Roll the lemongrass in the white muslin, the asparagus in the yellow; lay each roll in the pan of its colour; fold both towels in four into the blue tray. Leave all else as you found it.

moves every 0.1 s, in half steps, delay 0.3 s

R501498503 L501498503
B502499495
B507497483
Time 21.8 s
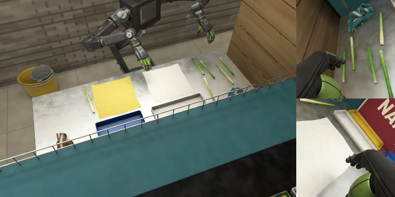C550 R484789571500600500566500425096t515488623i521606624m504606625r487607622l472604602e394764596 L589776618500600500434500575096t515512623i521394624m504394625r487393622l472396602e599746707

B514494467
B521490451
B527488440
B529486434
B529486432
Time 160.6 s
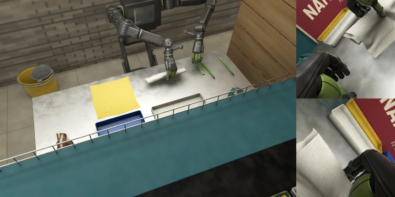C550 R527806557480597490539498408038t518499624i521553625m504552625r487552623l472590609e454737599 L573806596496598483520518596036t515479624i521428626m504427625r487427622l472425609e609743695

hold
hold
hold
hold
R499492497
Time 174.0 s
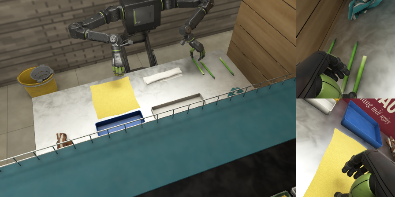C550 R444799563499600498515498401042t515518625i521575626m504575625r487576622l473578609e369752618 L576801595500600501410500544036t515479624i521428626m504427625r487427622l472425609e597734667

B503493500
B508482500
B513469500
B517458499
B521450499
B523444499
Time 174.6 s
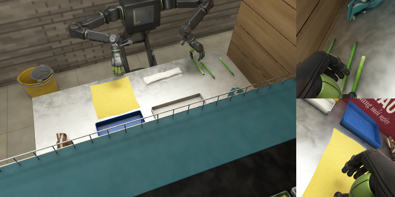C550 R443798562499600498515498401042t515518625i521575626m504575625r487576622l473578609e367752616 L574801594500600500410500544036t515479624i521428626m504427625r487427622l472425609e595734665

B524442500
B524443500
B522447499
B520452499
B516460499
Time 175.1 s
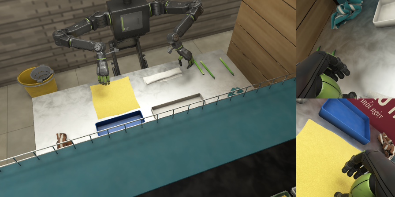C550 R417799539499600498515498401042t515518625i521575626m504575625r487576622l473578609e340752592 L548801571500600501410500544036t515479624i521428626m504427625r487427622l472425609e567734641

B512471500
B507483500
hold
hold
hold
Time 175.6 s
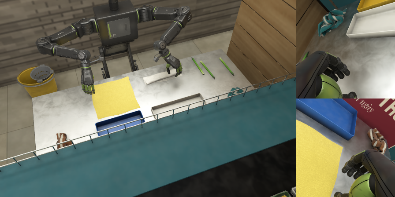C550 R399800524500600499515499401042t515518625i521575626m504575625r487576622l473578609e325752580 L530801556501600501411500545036t515479624i521428626m504427625r487427622l472425609e553734629

hold
hold
hold
hold
hold
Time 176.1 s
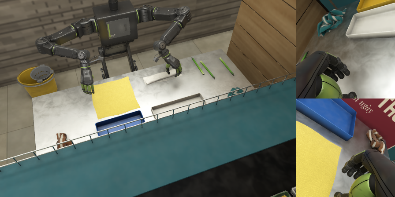C550 R399799524499600498515498401042t515518625i521575626m504575625r487576622l473578609e324752579 L531801556500600500410500545036t515479624i521428626m504427625r487427622l472425609e552734627

hold
hold
R493498501500502500500 L516498508500496500500m500501500
R482498500500504500500 L532500517500490500500t500499500i500501500m500499500r500501500l500501500
R470496500500506500500 L548500525500484500500m500501500
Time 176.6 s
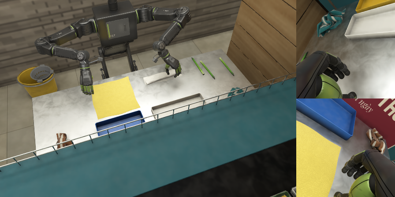C550 R399799524499600498515498401042t515518625i521575626m504575625r487576622l473578609e324752579 L530801556500600501411500545036t515479624i521428626m504427625r487427622l472425609e552734627

R466496500500508500500 L561498530500480500500m499500500
R462496498500510500500 L572498535500476500500m500501500
R458496498500510500500 L577500538500474500500m500499500
R454494498500510500500 L582500538498472499500m500501500
R454494498500512500500 L582500538498472499500i500501500m500499500l500501500
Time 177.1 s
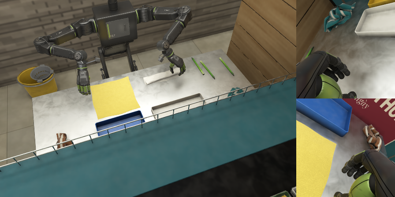C550 R393799523499600498510499401042t515518625i521575626m504575625r487576622l473578609e321753583 L540802560500600501406500535035t515478624i521429626m504428625r487428622l472426609e555735633

R454496497500512500500 L580500537500474500500t500495499i500503499m500501500
R454498497500510500500 L580500537500474500500t499500500i500501500m500499500r500501500e512506533
R454496497500510500500 L580500537500474500500t500497500i500502500m500501500e509504530
R454496497498512499500 L580498537500474500500t500502500i500499500m500499500e508506527
R454496498498512499500 L579500539501474498500t500497500i500501500m500501500
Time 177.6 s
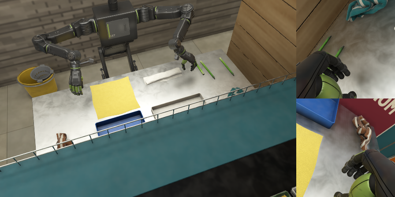C550 R381798522500600499500499400042t515518625i521575626m504575625r487576622l473578609e316753589 L561802570500600500401500510033t515477624i521430625m504427625r487428622l472427609e560739644

R452496497500510500500 L581500540499472497500t500501500i500499500m500499500
R454496497500510500500 L579504539500472500500t500497500i500502500m500501500
R456496497500510500500 L576510535500474500500t500502500i500499500m500502500
R458496498499510502500 L563526531501476498500
R462496498499508502500 L544540523499480497500
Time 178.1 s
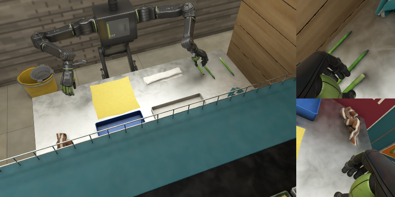C550 R368798521500600498490498400042t515518625i521575626m504575625r487576622l473578609e312754597 L583802579500600500401500485031t515475624i521431625m504428625r487429621l472427609e563741652

R467496499500508500500 L528542515498486499500
R476498499500506500500 L515536510500490500500
R488498501 L504518505
hold
L499498502
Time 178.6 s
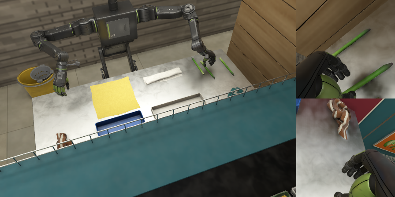C550 R357797520500600498481498402042t515518625i521575626m504575625r487576622l473578609e309755602 L598811586500600500406499465032t515477624i521430625m504430625r487429621l472427609e564745652

hold
L499500502
R499498502 L499510502
L499522502
L499528502499500497500
L499524502
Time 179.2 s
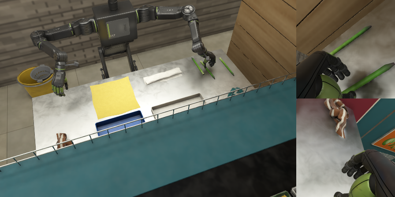C550 R356797520499600498481498402042t515518625i521575626m504575625r487576622l473578609e309755602 L599814587500600500407500464032t515477624i521430625m504430625r487429621l472427609e564746651

L499514502e501512503
hold
hold
hold
hold
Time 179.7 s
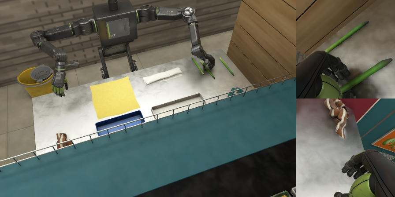C550 R356798520499600498481498402042t515518625i521575626m504575625r487576622l473578609e309755602 L599820586501600500407501464032t515477624i521430625m504430625r487429621l472427609e564748650

hold
L499500502
hold
L501500503
L501500503
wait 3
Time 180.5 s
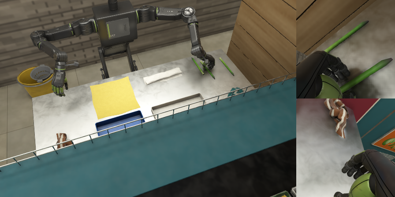C550 R356798520499600498481498402042t515518625i521575626m504575625r487576622l473578609e309755602 L599820586501600500407501464032t515477624i521430625m504430625r487429621l472427609e564749651

Lt500496500i500505500m500504500r500505500l500505500
hold
Lt500496500i500505500m500504500r500505500l500505500
Lt500497500i500505500m500504500r500505500l500505500
L499498502t500497500i500505500m500504500r500505500l500505500
Lt500497500i500505500m500504500r500505500l500505500
